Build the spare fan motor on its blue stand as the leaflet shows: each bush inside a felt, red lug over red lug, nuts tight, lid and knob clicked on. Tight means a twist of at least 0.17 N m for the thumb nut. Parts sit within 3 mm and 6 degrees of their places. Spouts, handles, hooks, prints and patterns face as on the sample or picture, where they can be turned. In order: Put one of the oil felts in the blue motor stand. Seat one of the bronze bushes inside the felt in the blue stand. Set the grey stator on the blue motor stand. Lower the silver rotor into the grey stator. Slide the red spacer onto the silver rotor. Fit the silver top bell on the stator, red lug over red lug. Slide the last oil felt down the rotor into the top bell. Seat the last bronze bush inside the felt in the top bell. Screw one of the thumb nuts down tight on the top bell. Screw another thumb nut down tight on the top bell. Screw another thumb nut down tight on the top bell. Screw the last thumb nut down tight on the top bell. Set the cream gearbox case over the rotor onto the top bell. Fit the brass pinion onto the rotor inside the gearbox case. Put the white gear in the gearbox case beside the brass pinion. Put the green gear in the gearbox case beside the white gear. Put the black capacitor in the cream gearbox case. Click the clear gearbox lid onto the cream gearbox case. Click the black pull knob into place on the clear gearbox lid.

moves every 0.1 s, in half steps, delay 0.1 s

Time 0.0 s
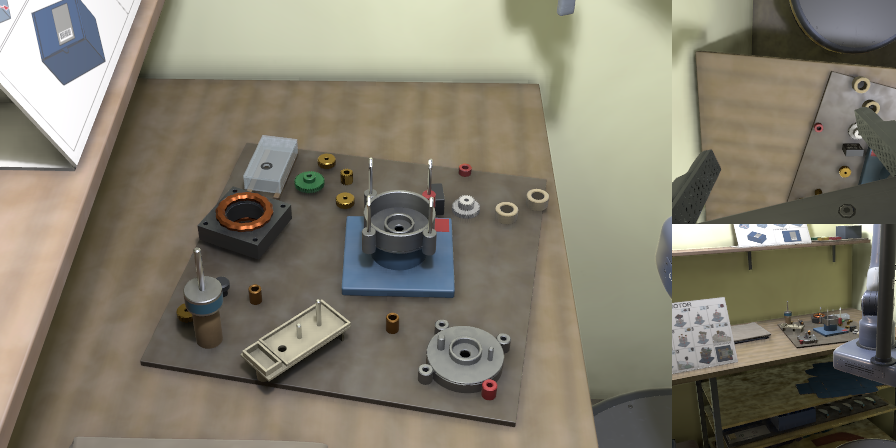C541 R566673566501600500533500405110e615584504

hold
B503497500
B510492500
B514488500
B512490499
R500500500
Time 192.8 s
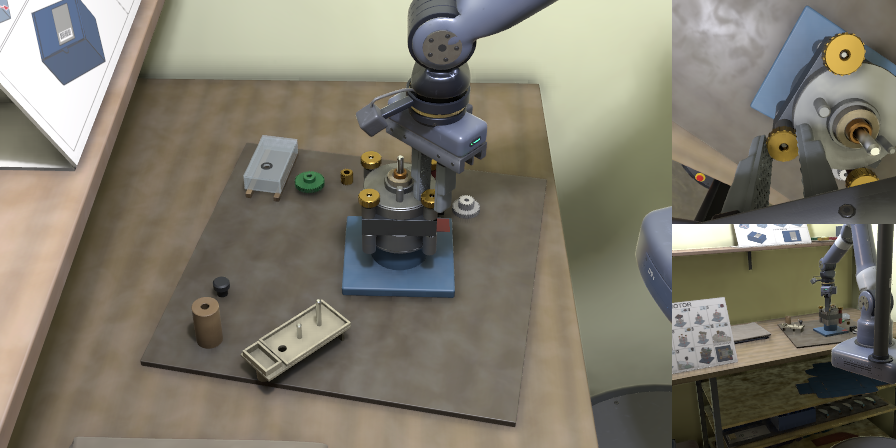C541 R526702493500600501445500584022e590588490

R502500500500548500510
R502500500500522500500
hold
hold
R500500500500492500500
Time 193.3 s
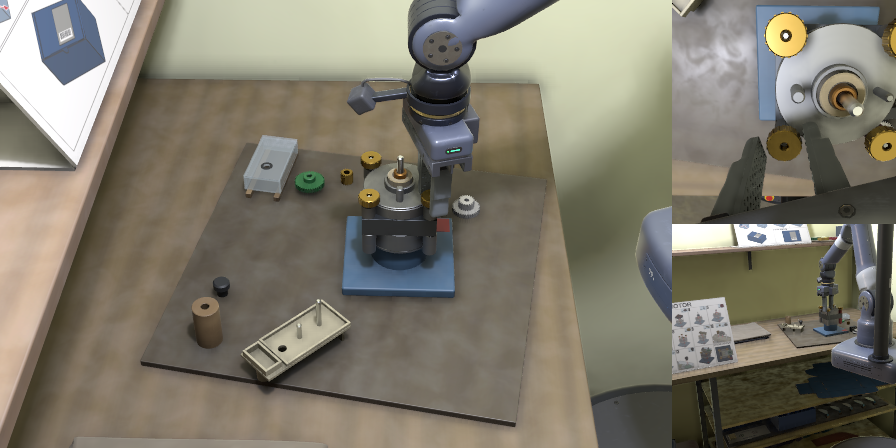C541 R527703493501600501474499597032e590588490

R500500500500454500500
R500498502500412500500
R500498502500394500500
R500498500500390500500
R500498500500388500500
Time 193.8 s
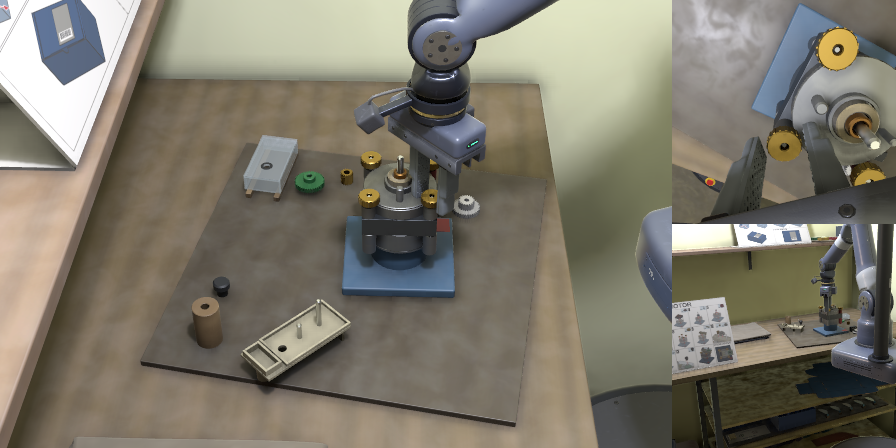C541 R526702493501600501428500569032e590588490

R502498500500390500500
R502500502500390500500
R500500502500390498500
R500500500500390498500
R500500500500390500500
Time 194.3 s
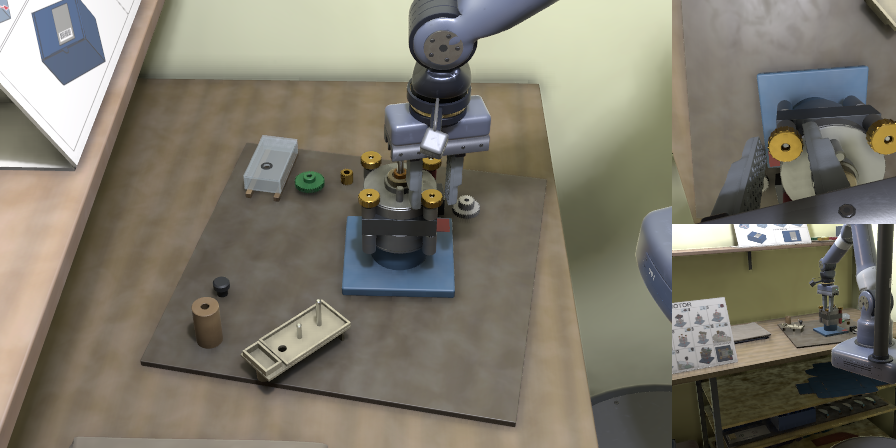C541 R526702493501600501407501463032e590588490

R502500500500388500500
R502498500500390500500
R500498500500388500500
R500500502500388500500
R500500502500390498500
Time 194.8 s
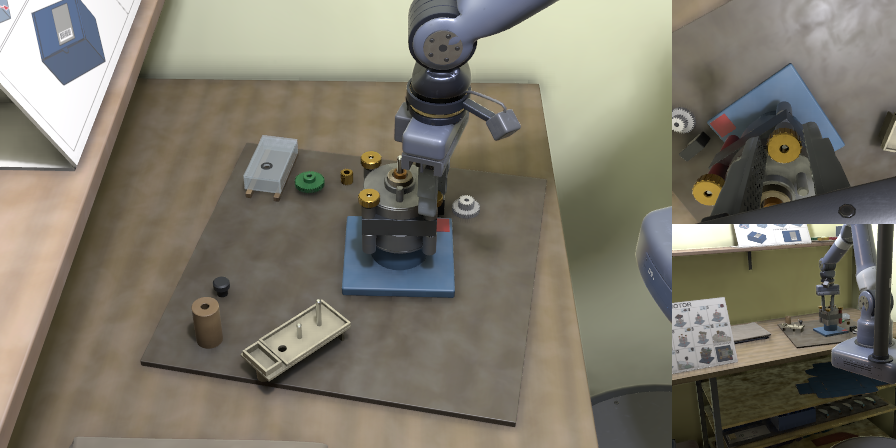C541 R526702493500600501476501403032e590588490

R502500500500390498500
R502500500500390500500
R502500500500390500500
R500498500500388500500
R500498500500390500500
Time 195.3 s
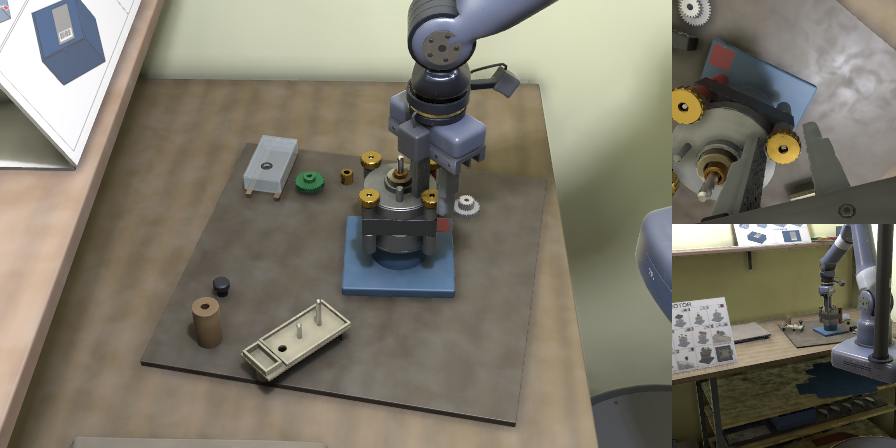C541 R527702493501600501571500430032e590588490

R500500502500390500500
R500500502500394500500
R500500500500420500500
R502498500500452500500
R502498500500478500500
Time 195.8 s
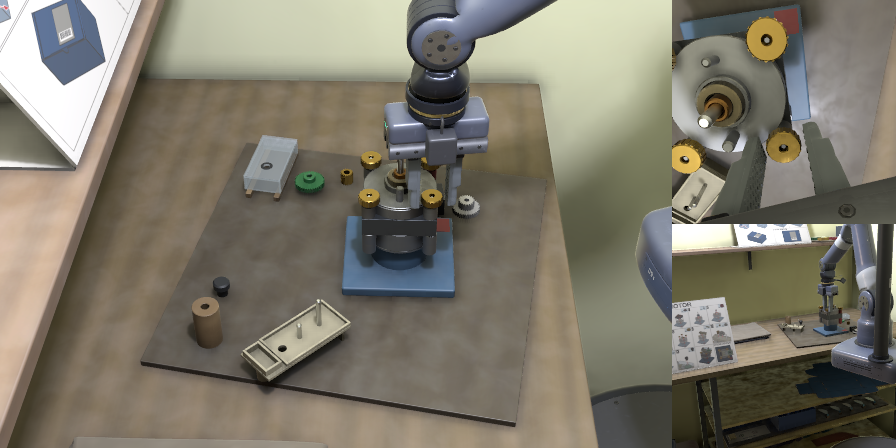C541 R526702493501600501598499520032e590588490

hold
hold
R500500500500500500468
hold
hold
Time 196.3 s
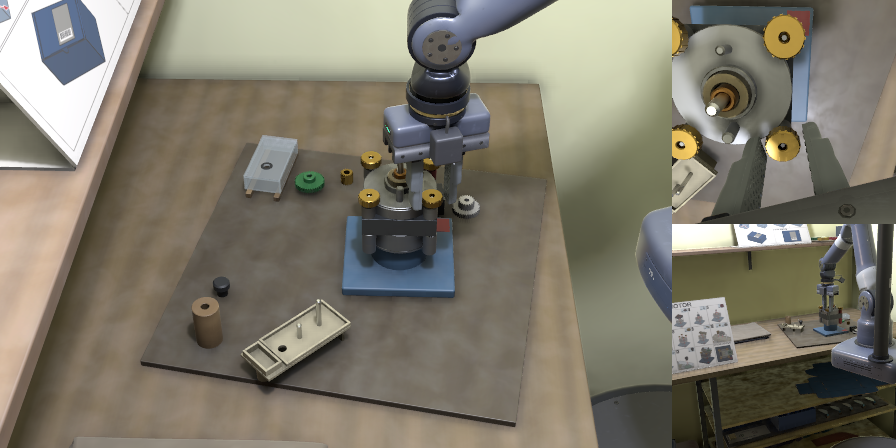C541 R526702493501600501597499526027e590588490

hold
hold
hold
R502500502500546500500
R502500502500594500500
R502500502500610500500
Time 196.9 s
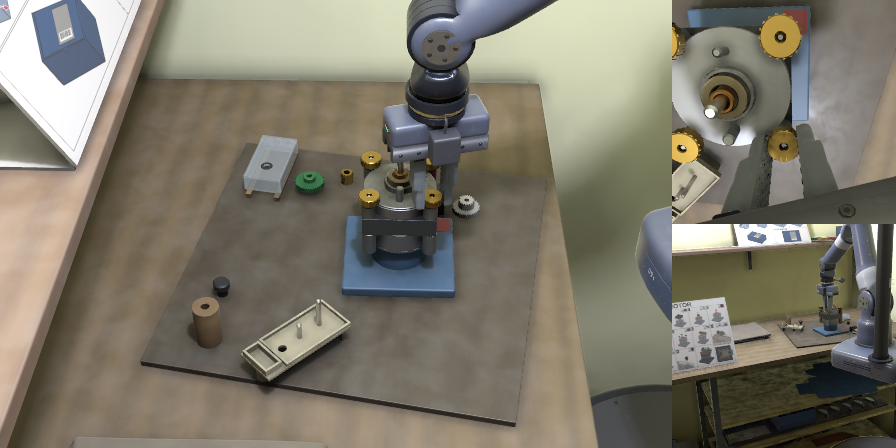C541 R526702493501600501599499513022e590588490

R502500502500612500500
R502500502500610500500
R502500502500610500500
R502500502500612500500
R502500502500612500500
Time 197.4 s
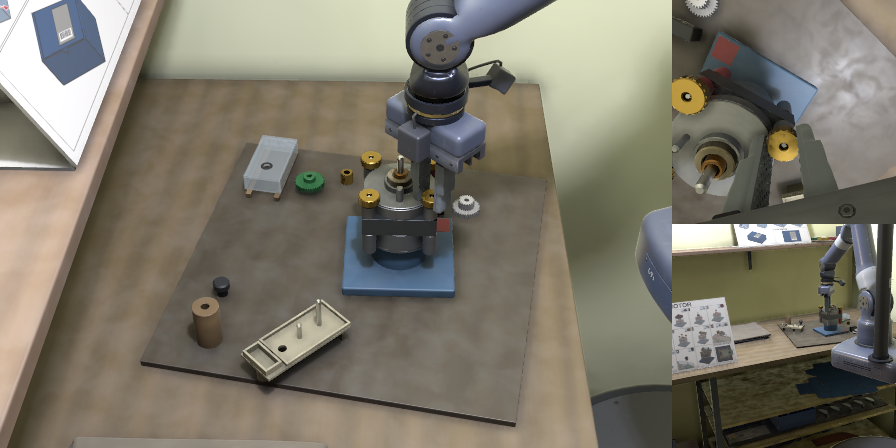C541 R526702493501600501562500421022e590588490

R504500502500612500500
R504500500500612500500
R504500500500610500500
R504500500500610500500
R504500500500612500500
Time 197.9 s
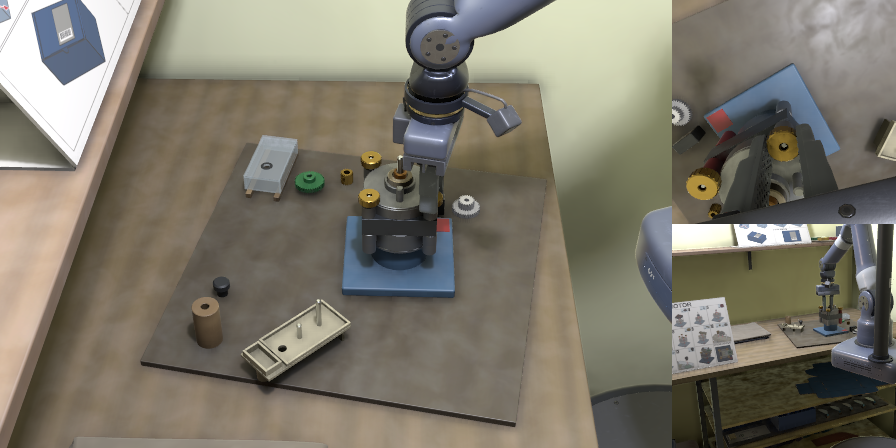C541 R526702493501600500463501407022e590588490

R504500500500612500500
R502500500500612500500
R502500500500610500500
R502500500500612500500
R502500500500610500500
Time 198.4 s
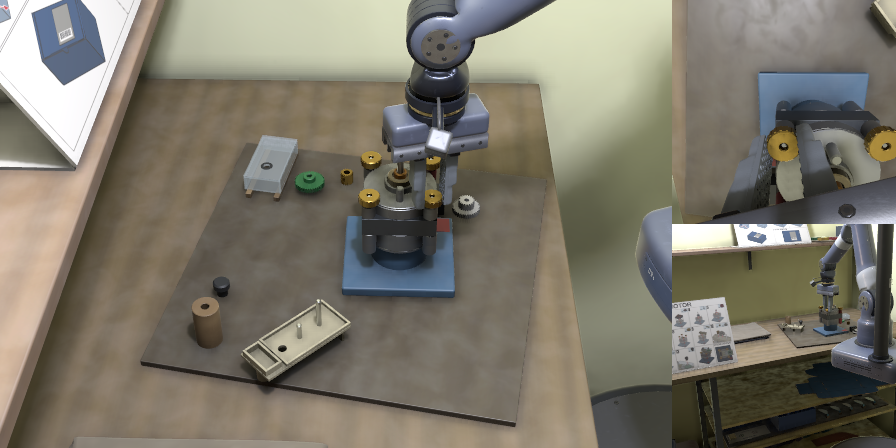C541 R526702493501600500400501496022e590588490

R502500500500610500500
R502500500500610500500
R502500500500612500500
R502500500500606500500
R502500500500578500500
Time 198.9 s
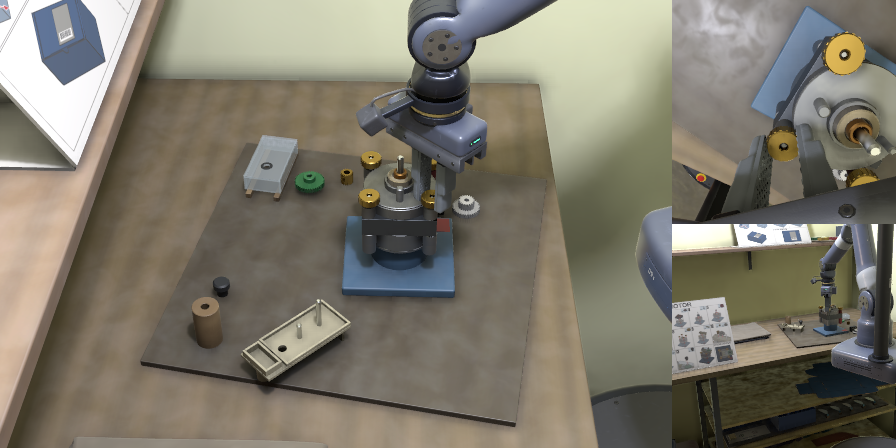C541 R526702493500600500438500578022e590588490

R502500500500548500510
R502500500500522500500
R500500500
hold
R500500500500492500500
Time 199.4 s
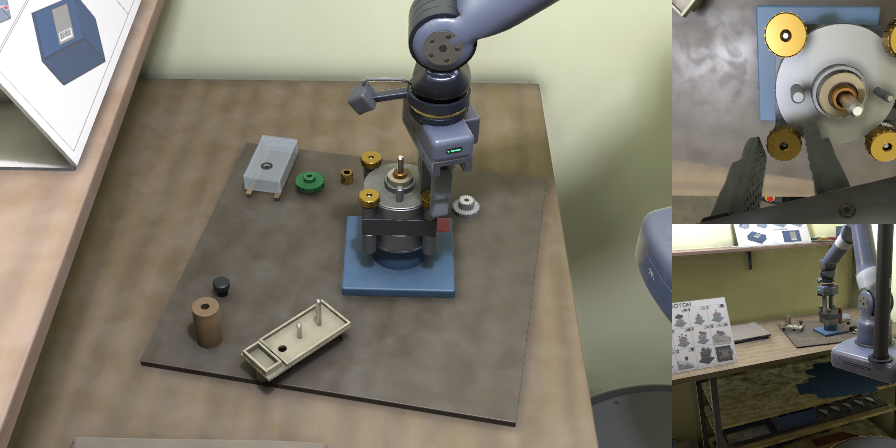C541 R527703493500600500474500597032e590588490

R500498500500454500500
R500496502500412500500
R500496502500392500500
R500498500500390500500
R502500500500390500500
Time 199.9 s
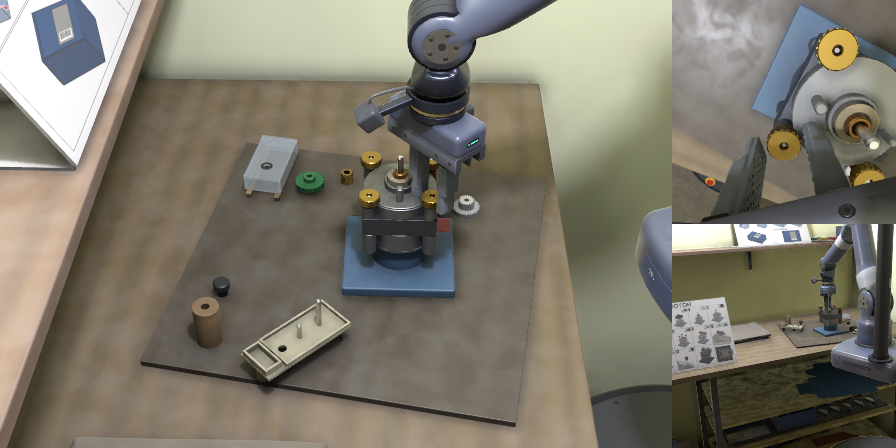C541 R526702493501600500427500569032e590588490

R502500500500390500500
R500500500500388500500
R500500500500390500500
R500500502500388500500
R502498502500390500500
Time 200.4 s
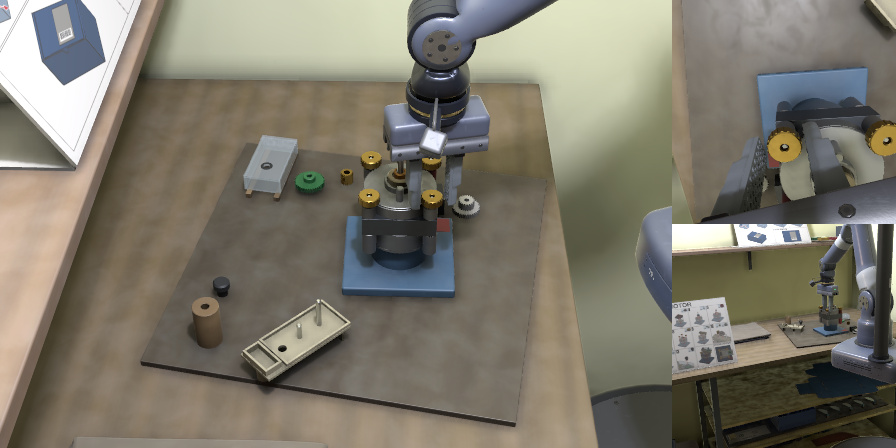C541 R526702493501600501404501472032e590588490

R502498500500390500500
R502500500500390500500
R500500500500390500500
R500500502500390500500
R500498500500390500500
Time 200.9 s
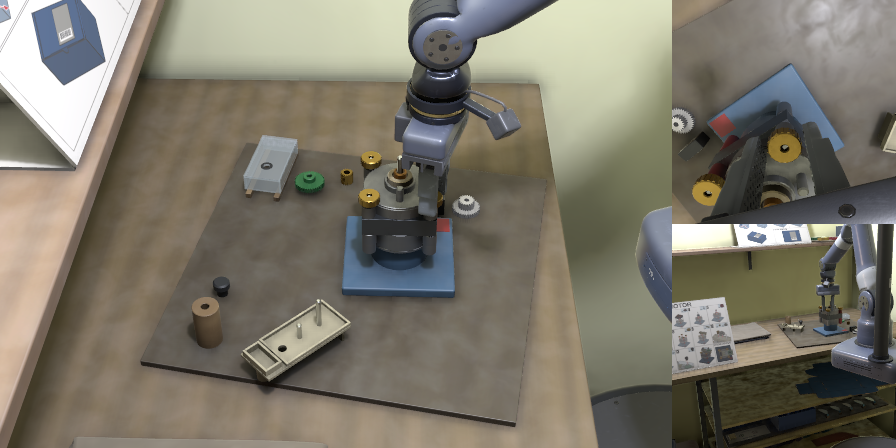C541 R527702493500600500476500403032e590588490

R500498500500390500500
R500500500500390500500
R502500502500390500500
R502500502500390500500
R502500500502390500500
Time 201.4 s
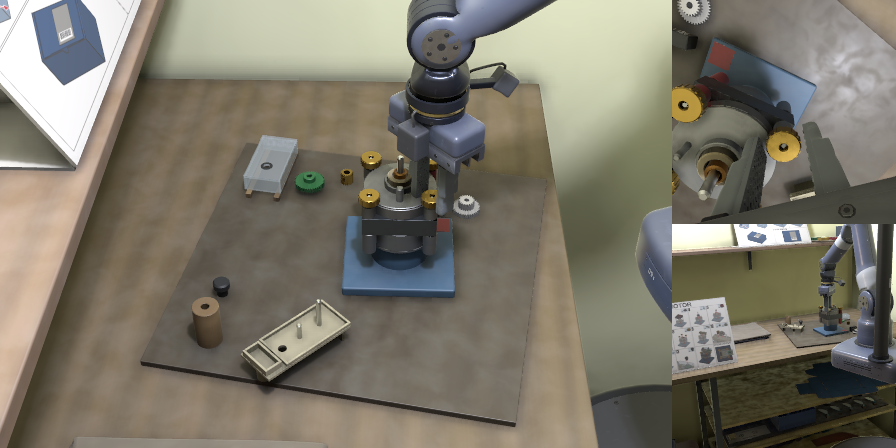C541 R526702493501600500571500430032e590588490

R500500500502390500500
R500498500500394500500
R500498502500420500500
R500498500500452500500
R502500500500480500500
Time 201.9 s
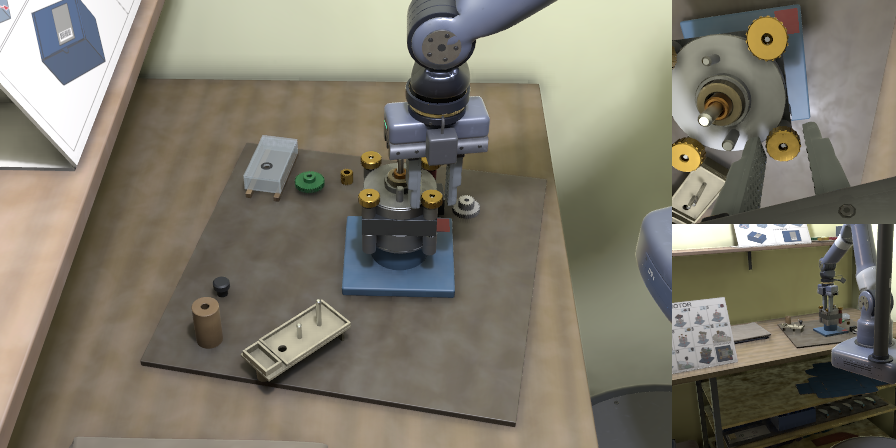C541 R526702493501600501599499517032e590588490

hold
hold
R500498500500500500468
hold
hold
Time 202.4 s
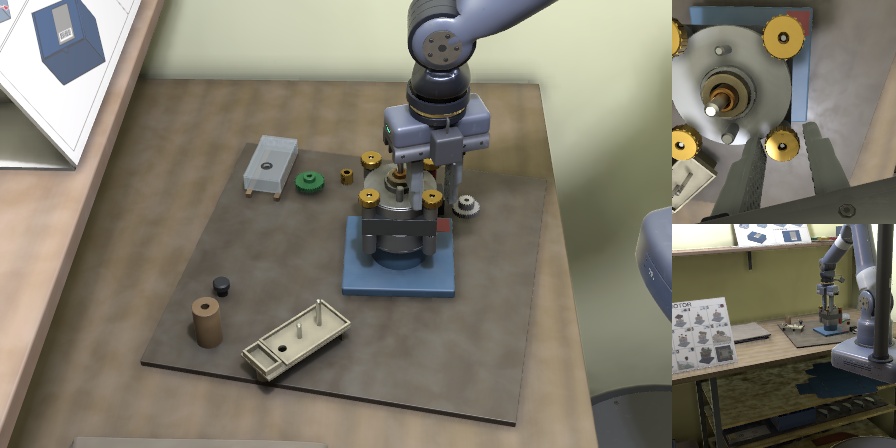C541 R527702493501600501597499526031e590588490

R502500502
hold
hold
R502500502500544500500
R502500502500586500500
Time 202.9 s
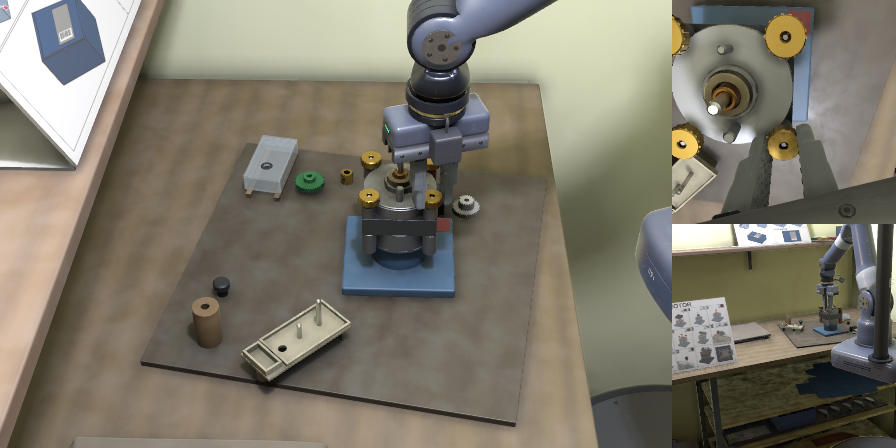C541 R526702493501600501598499522022e590588490

R502500502500602500500
R502500502500604500500
R502500502500604500500
R502500502500606500500
R502500502500606500500
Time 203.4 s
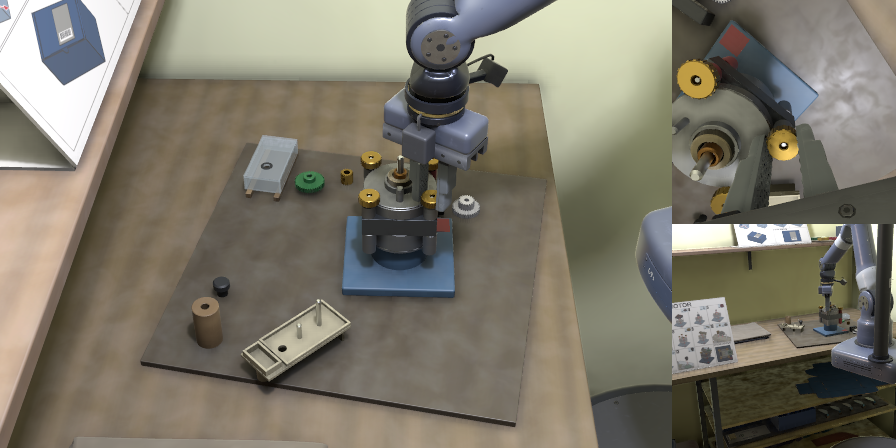C541 R526702493501600501575500434022e590588490

R502500502500606500500
R502500502500604500500
R504500500500604500500
R504500500500606500500
R504500500500604500500
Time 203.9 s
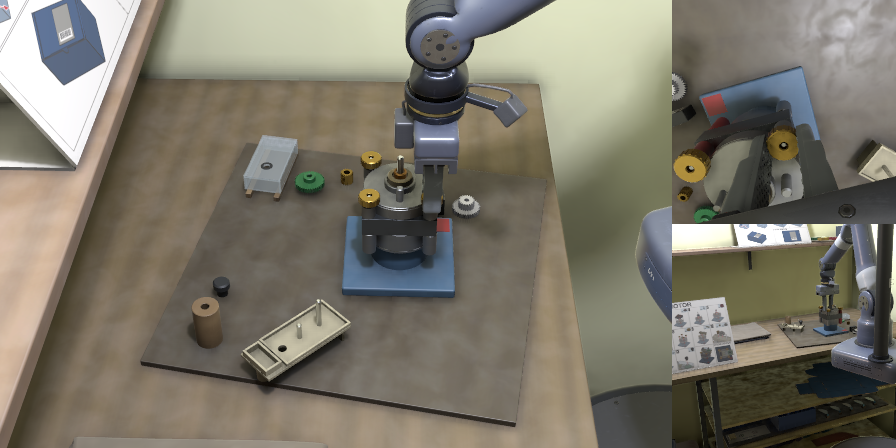C541 R526702493501600501487501401022e590588490

R504500500500604500500
R504500500500606500500
R502500500500604500500
R502500500500604500500
R502500500500606500500
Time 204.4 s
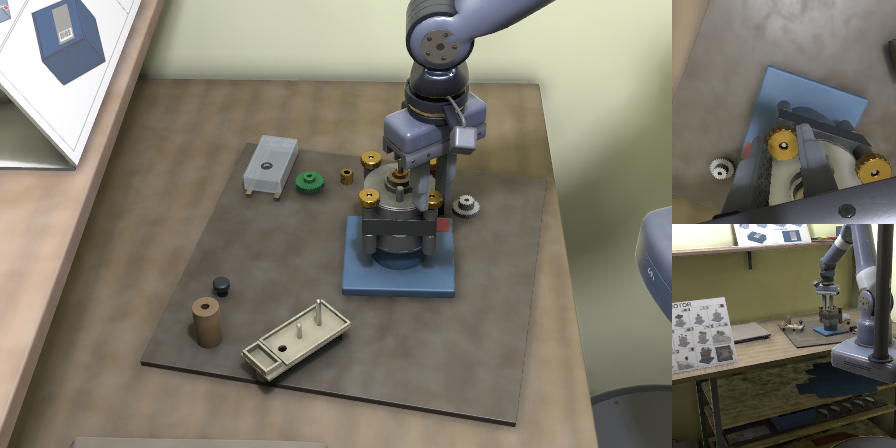C541 R526702493501600500407501464022e590588490

R502500500500600500500
R502500500500586500500
R502500500500566500500
R502500500500548500500
R502500500500536500500
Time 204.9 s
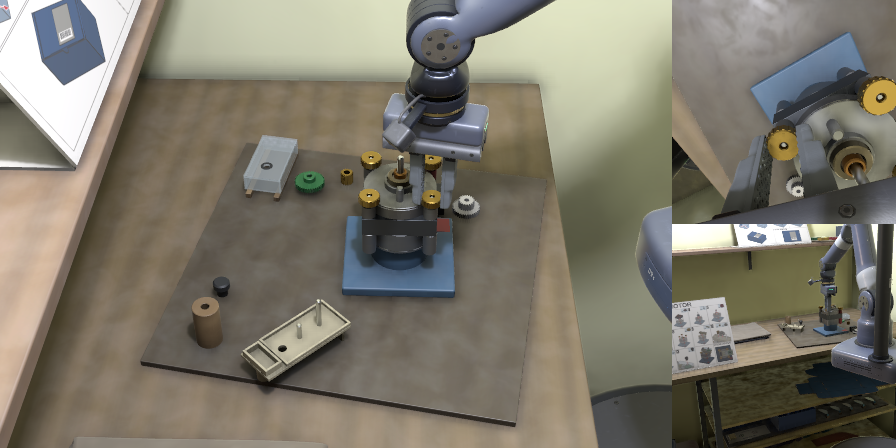C541 R526702493501600500405501531022e590588490

R502500500500524500500
R502500500500516500500
hold
R502500500500504500500
hold
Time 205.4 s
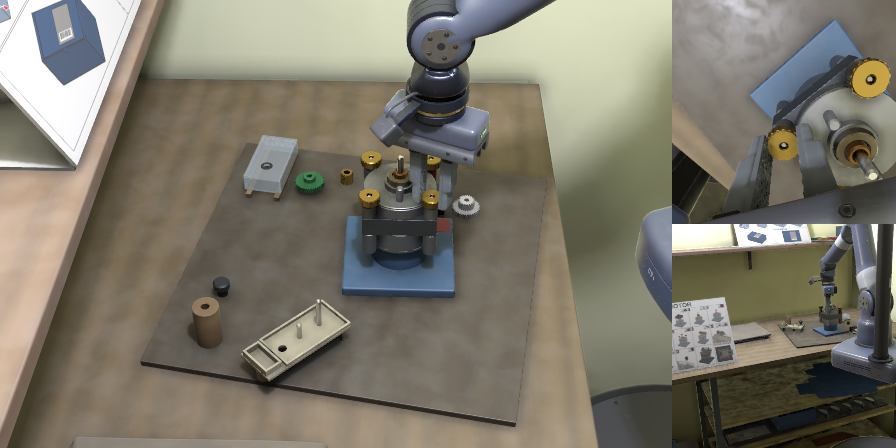C541 R526702493501600500411500545022e590588490

hold
R502500500500510500500
R502500500500520500500
R502500500500520500500
R502500500500514500500
R502500500500508500500
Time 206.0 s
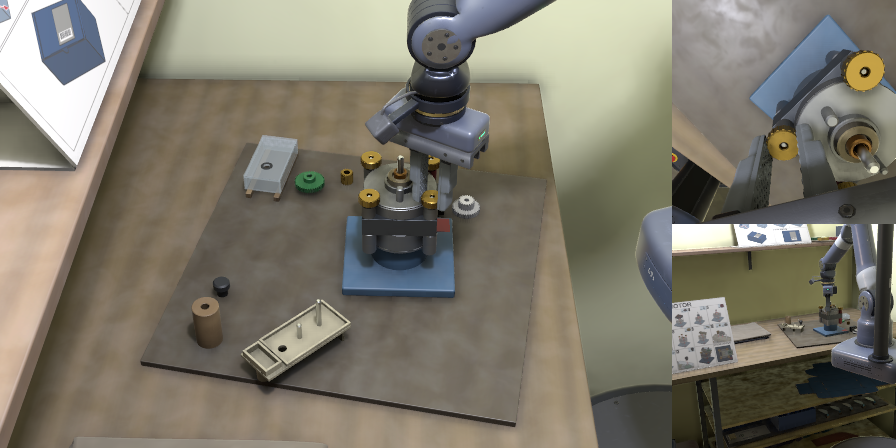C541 R526702493501600500416500554022e590588490

hold
R502500500500504500500
hold
hold
R502500500500502500511
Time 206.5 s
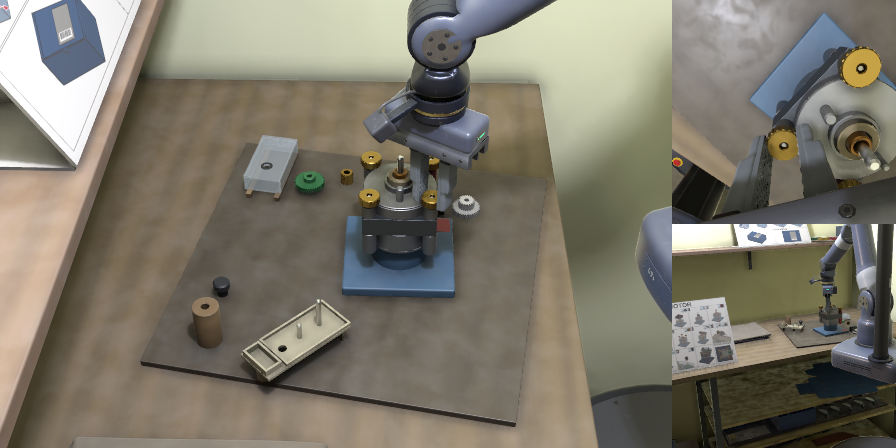C541 R526702493501600500417500556022e590588490

hold
hold
R500498500
hold
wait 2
R500482500
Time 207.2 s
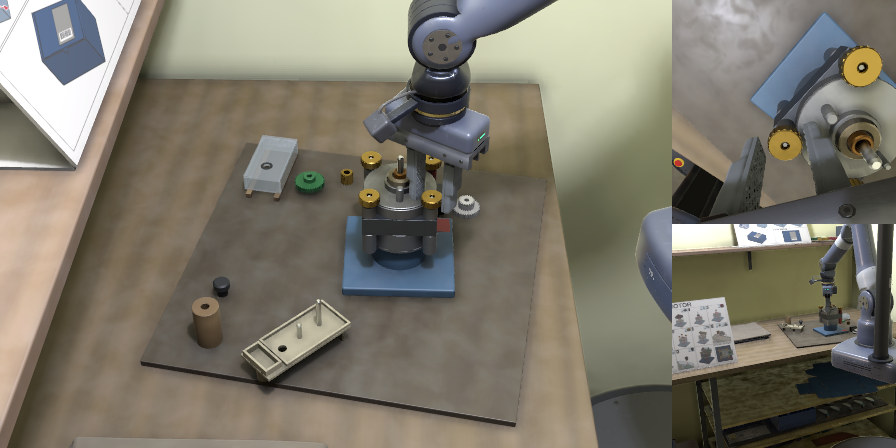C541 R527702493501600500418500557033e590588490

R500464500
R502450500
R500446500500500500535
R489462491500502500500
R472484478500504500500
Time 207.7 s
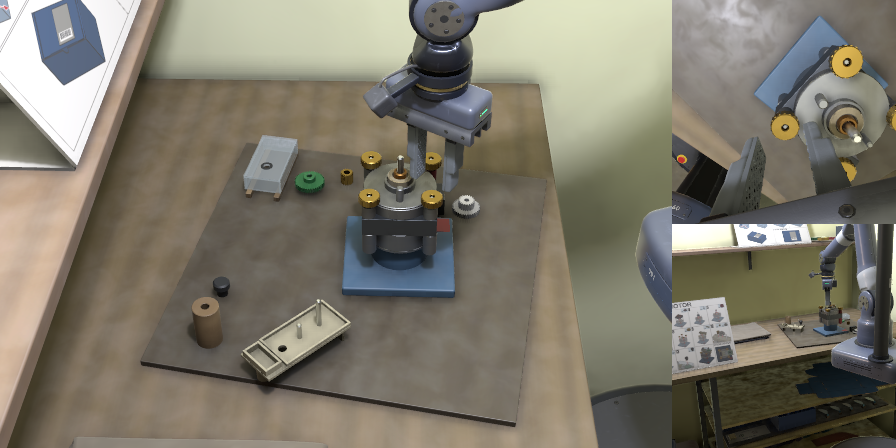C541 R526693493500600500418500557034e596586490

R449506462500508500500
R431518445500514500500
R416526435500516500500
R408528429500516500500
R406530427500518500500
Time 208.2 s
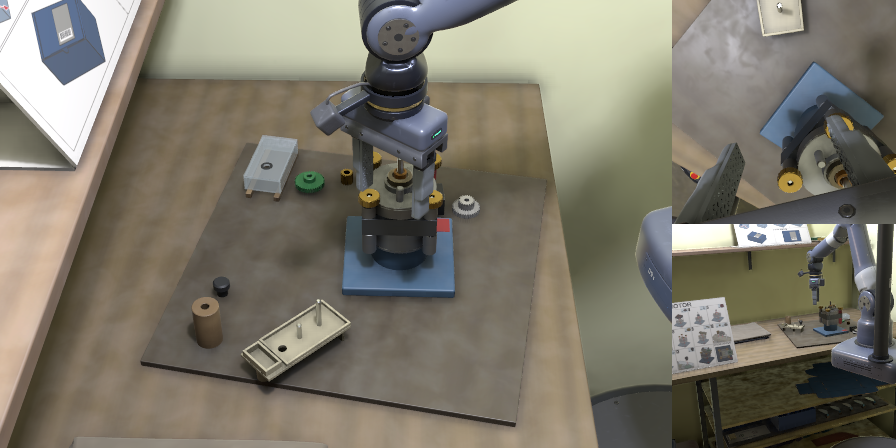C541 R511694481501600501424500565068e583591486

R410530429498518500500
R419530436498516502500
R436532449500512502500
R461544469500508502500
R481556488
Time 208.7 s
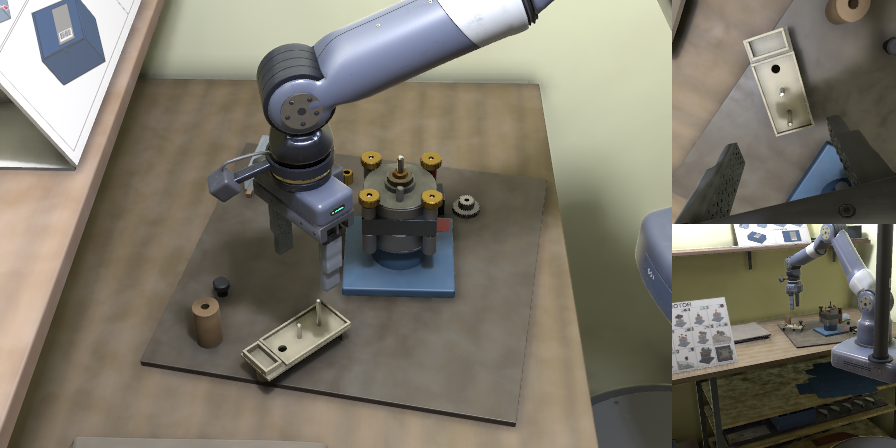C541 R489703463501600501434500575068e563606477

R494550497
R500536500
R502518502
hold
hold
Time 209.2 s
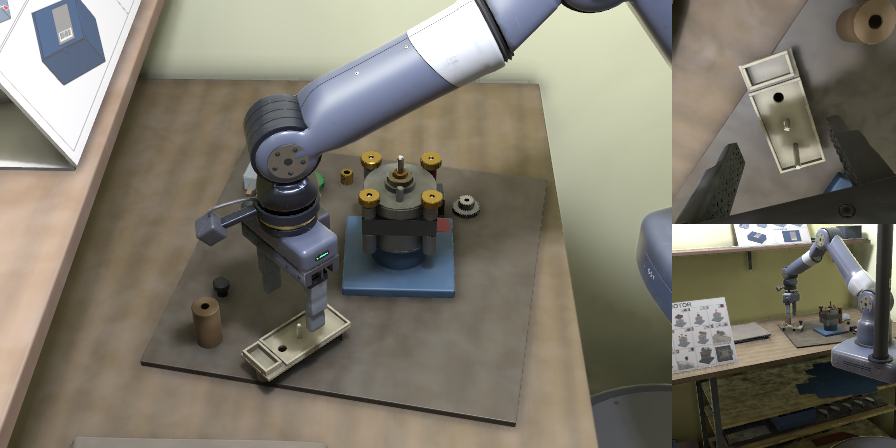C541 R486714461501600501435500576068e557611475

hold
hold
hold
R504498502
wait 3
R500508502
R500520502500498500500
